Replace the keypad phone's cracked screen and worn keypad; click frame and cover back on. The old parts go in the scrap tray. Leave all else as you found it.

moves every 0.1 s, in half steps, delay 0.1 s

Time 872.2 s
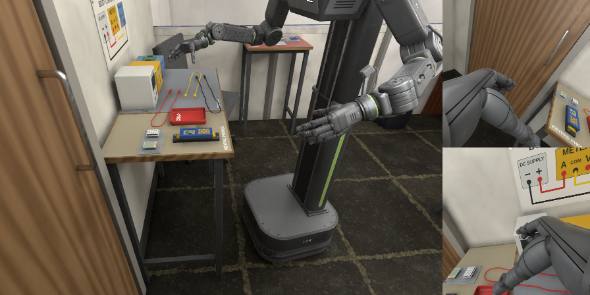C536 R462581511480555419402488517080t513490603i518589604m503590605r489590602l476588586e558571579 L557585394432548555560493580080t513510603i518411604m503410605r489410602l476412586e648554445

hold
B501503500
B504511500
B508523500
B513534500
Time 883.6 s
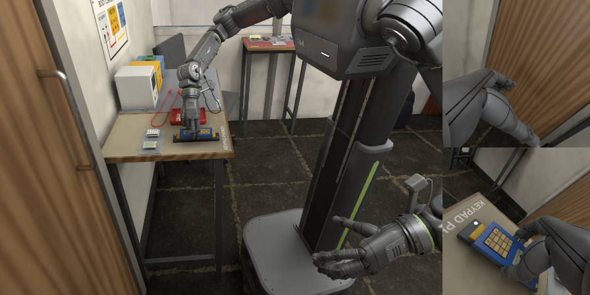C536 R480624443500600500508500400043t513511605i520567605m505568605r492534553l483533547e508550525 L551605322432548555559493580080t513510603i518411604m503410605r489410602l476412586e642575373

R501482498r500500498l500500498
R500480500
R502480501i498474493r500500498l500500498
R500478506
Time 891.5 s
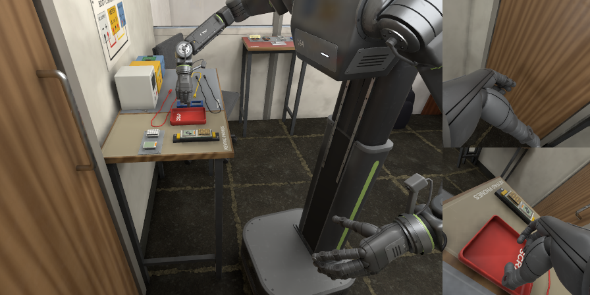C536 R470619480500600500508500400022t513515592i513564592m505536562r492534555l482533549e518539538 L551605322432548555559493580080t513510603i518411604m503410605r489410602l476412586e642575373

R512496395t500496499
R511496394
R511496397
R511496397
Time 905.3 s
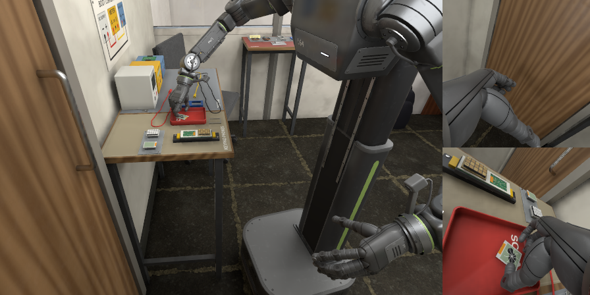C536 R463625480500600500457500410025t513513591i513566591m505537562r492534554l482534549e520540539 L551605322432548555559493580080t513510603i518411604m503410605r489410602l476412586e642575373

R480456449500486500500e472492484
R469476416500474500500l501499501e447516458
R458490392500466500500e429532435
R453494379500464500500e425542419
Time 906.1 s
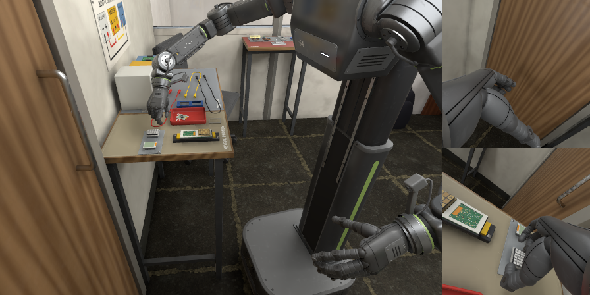C536 R450619448501600500488500401025t513513591i513566591m505537562r492533555l482533550e502547520 L551605322432548555559493580080t513510603i518411604m503410605r489410602l476412586e642575373

R459500393499468502500
R470508415500474503500
R481520448500484503500
R494528476
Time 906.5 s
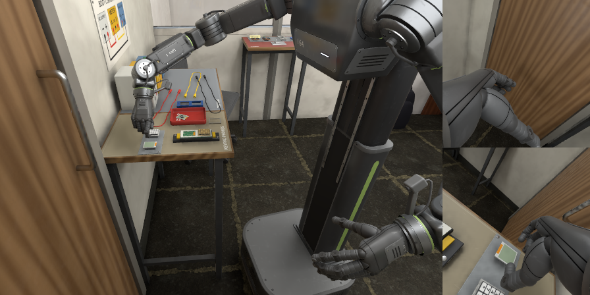C536 R442620429500600500508500400025t513513591i513566591m505537562r492533555l482533550e492552496 L551606322432548555559493580080t513510603i518411604m503410605r489410602l476412586e642575373

R500524494
hold
hold
hold
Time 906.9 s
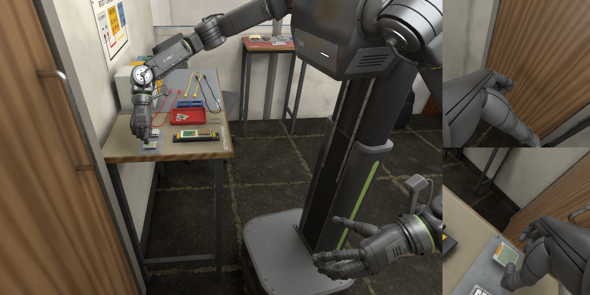C536 R442623428500600500508500400025t513513591i513566591m505537562r492533555l482533550e492554494 L551605322432548555559493580080t513510603i518411604m503410605r489410602l476412586e642575373

R502512501
R502524501
R503530500
R503528500
hold
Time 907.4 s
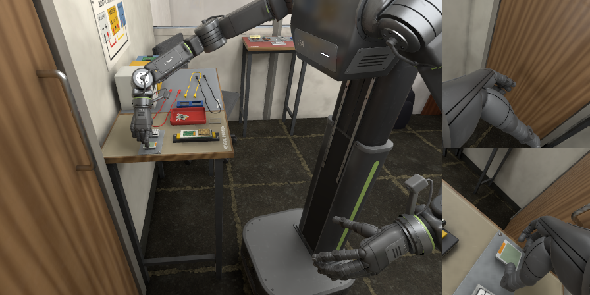C536 R442627428500600500508500400025t513513591i513566591m505537562r492533555l482533550e493556491 L551605322432548555559493580080t513510603i518411604m503410605r489410602l476412586e642575373

hold
hold
R502500501
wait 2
Rt500502500i500497500
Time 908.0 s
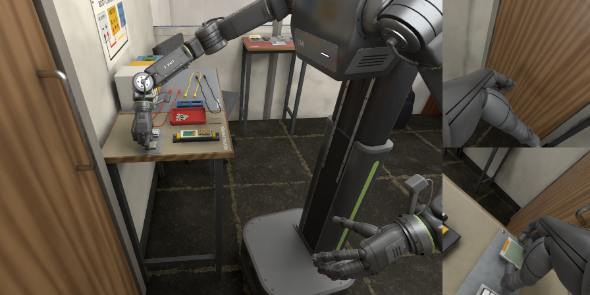C536 R442629428500600500508500400025t513513591i513566591m505537562r492533555l482533550e493557491 L551605322432548555559493580080t513510603i518411604m503410605r489410602l476412586e642575373

Rt500505500i500495500
Rt500504500
Ri500495500
Rt500502500i500495500
Ri501495500
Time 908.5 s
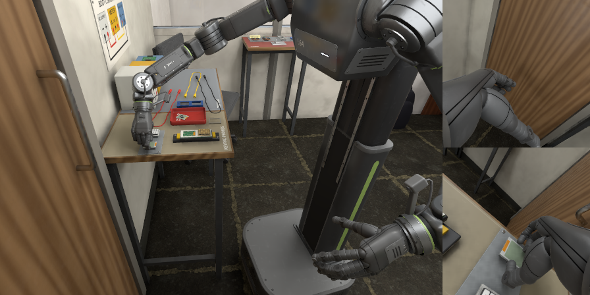C536 R442629428500600500508500400018t513517591i514560592m505537562r492533555l482533550e493557491 L551605322432548555559493580080t513510603i518411604m503410605r489410602l476412586e642575373

Rt500499499i500499499
Rt500503498i500497498m500500498r500501498l500500499
Rm500500497r500500498l500500498
R502494501t501506499i501494499r500500497
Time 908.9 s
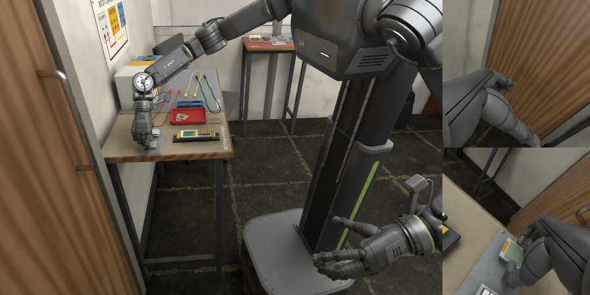C536 R442629428500600500508500400018t513517590i514559591m505537561r492534555l482533549e493557491 L551605322432548555559493580080t513510603i518411604m503410605r489410602l476412586e642575373

R502488501i501492498m500500497l500500498
R502478501t500506498r500500498l500500498
R504468501t500507498i502491497m500500497r500500498
R519458508t500508497i502490496r500500498l501501498
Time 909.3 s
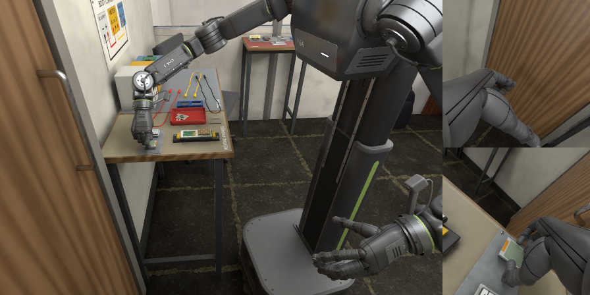C536 R442627428500600500508500400018t514518591i514559592m505537558r492534552l482533547e492555492 L551605322432548555559493580080t513510603i518411604m503410605r489410602l476412586e642575373

R541456519
R571468531m500500498r500500498l500501498
R595482543
R608492549
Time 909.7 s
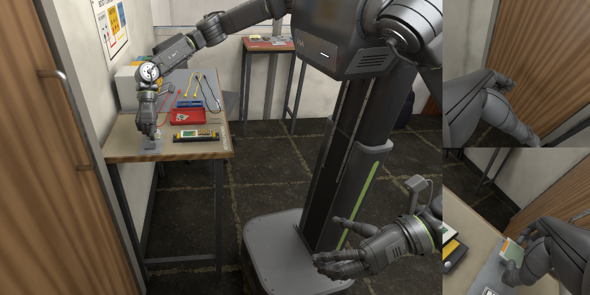C536 R450620432499600501508501400018t514518591i515559592m505537555r492534550l482534545e496551506 L551605322432548555559493580080t513510603i518411604m503410605r489410602l476412586e642575373

R612498550m500501498r500501498l500501498
R603502545
R590510539
R559520526
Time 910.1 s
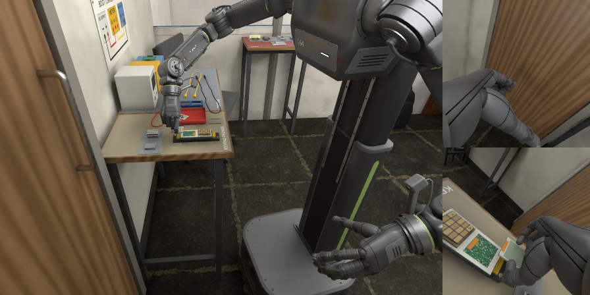C536 R466620439499600500508501400018t514518591i515559592m505538553r492534548l482535543e502549518 L551605322432548555559493580080t513510603i518411604m503410605r489410602l476412586e642575373

R531528513r499501500
R510522503
hold
hold
